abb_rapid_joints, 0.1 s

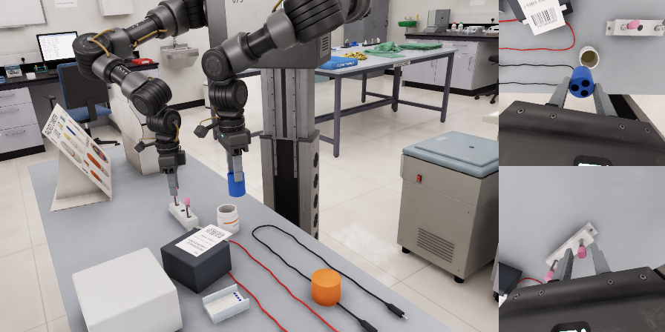R joints 75 25 -113 106 -65 -20 51, 417 -178 86, 0 0 -100, -88 -48 0, 34. L joints 89 4 -114 101 -67 -5 -40, 442 44 174, 0 0 -100, -72 -70 0, 44. Torso joints 887. Base. Camera 1265 486 580, -83 -40 -38, -41 91 -6
T_ROB_R: MoveAbsJ [75.3,24.6,-113.2,105.9,-64.8,-20.5,50.5], vmax, fine, tool0;
T_ROB_R: g_MoveTo 33.6;
T_ROB_L: MoveAbsJ [89.3,3.8,-114.1,101.0,-66.5,-5.3,-39.6], vmax, fine, tool0;
T_ROB_L: g_MoveTo 43.9;
Set_torso [886.8];
Set_base [0.0,0.0,0.0];

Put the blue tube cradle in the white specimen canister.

T_ROB_R: MoveAbsJ [75.4,24.4,-113.2,105.8,-64.9,-20.4,50.6], vmax, fine, tool0;
T_ROB_L: MoveAbsJ [88.1,2.5,-114.2,100.8,-66.4,-6.3,-38.5], vmax, fine, tool0;
T_ROB_L: g_MoveTo 40.0;
Set_base [0.2,0.0,0.0];
